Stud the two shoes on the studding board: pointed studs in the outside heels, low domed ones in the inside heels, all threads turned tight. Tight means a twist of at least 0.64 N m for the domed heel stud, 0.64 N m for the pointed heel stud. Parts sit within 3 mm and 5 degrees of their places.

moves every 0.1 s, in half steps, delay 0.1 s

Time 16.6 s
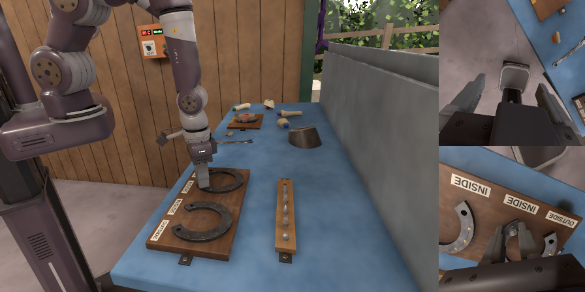C524 R485587388500600500450500587026e471461389 L466539518500600501553500415094e410447495

R498498500500378500500
R498498500502378500500e496502499 Le501502502
R496498499502376500500
R496498501500376498500
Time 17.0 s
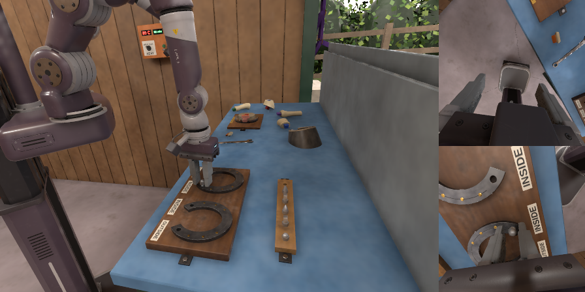C524 R485587388500600500404500527026e471461389 L466539518500600501553500415094e410447495

R496498501500380498500
R498498501500390500500
R500498500500414500474
R498498500500492500500
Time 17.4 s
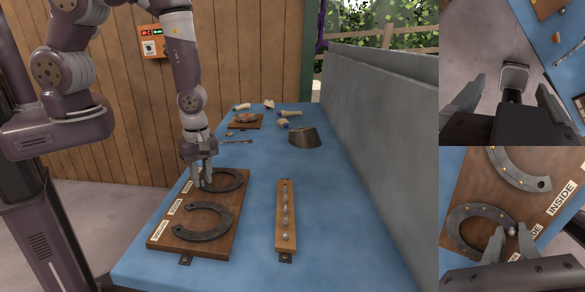C524 R485587388500600500418500443013e470461390 L466539518500600501553500415094e410447495

R498498500500572500500
R498498500500614500500
R498498500500624500500
R498498500498624500500e502502500
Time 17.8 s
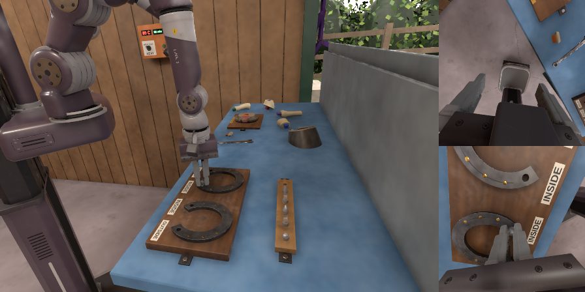C524 R485587388500600500400500506012e471461389 L465539518500600501553500415094e410447495

R498498500498622500500
R498498500498622500500
R498498500500622500500
R500498500500622500500
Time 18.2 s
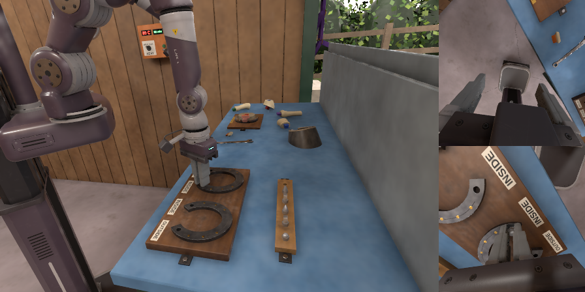C524 R485587388500600500433500574012e471461389 L465539518500600501553500415094e410447495

R500498500498622500500e500502502 Le502500500
R500498500498622500500
R500498500500622500500
R500498500500624500500
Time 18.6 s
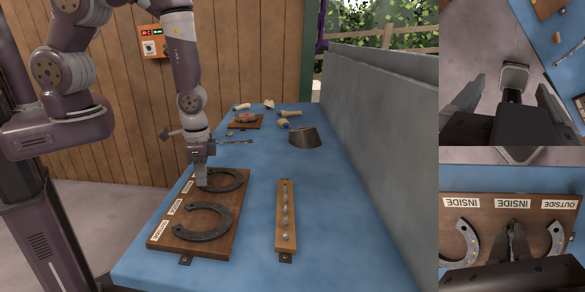C524 R485587388500600500515500599012e471461390 L465539518500600501553500415094e410447495

R500498500498624500500
R499498498498622500500e504500501
R499498498498622500500
R499498498498624500500
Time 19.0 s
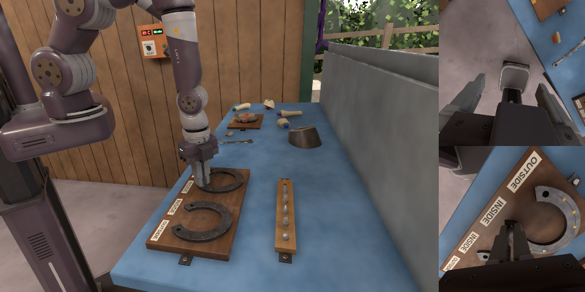C524 R485587389500600500586500551012e472461389 L466539519500600500553500415094e410447495

R499498498498624500500
R498498500498622500500
R498500500498622500500
R498500500498622500500
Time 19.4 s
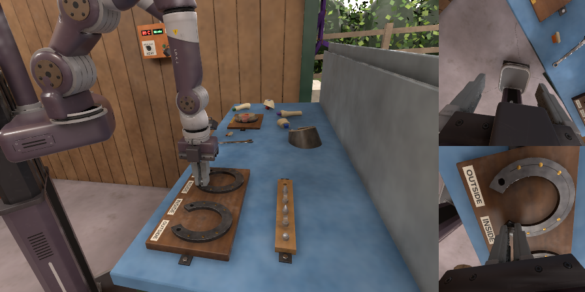C524 R485587389500600501589500455012e474461389 L465539518500600501553500415094e410447495

R498500500498622500500
R496500499498612500500
R496498499498586500514
R496498499500508500500
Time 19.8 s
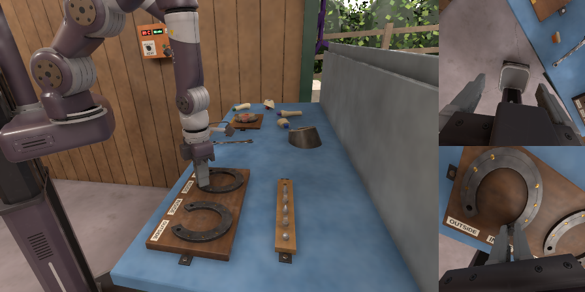C524 R485587388501600500531500405026e475460389 L466539518500600501553500415094e410447495

R496500499500426500500
R496500501500384500500
R496498501500376500500e493502503 Le502500500
R496498501500376500500
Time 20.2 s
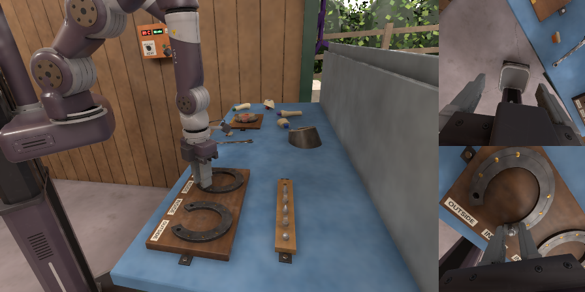C524 R485587388500600500577500436026e475461389 L466539518500600501553500415094e410447495

R496498499500378500500
R498498500500378500500
R498498500502378500500e494502501 Le502500500
R498498501502378500500
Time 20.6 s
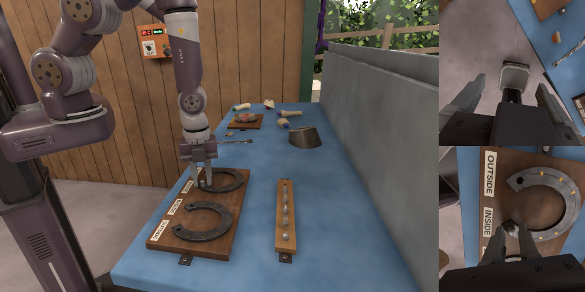C524 R485587388500600500595500531026e474461389 L466539518500600501553500415094e410447495

R498498501502378499500e490502500 Le502498500
R498498500502378499500
R498498500500378500500
R496498499500376500500e500502500
